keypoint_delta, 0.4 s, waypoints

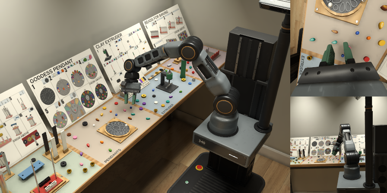R -82 1030 1482, -8 87 -48, -98 0 17, 28. Base. Camera 1879, 0 56 83, 100 0 0

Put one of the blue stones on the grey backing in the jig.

R500528538507488483506488475 B500500500
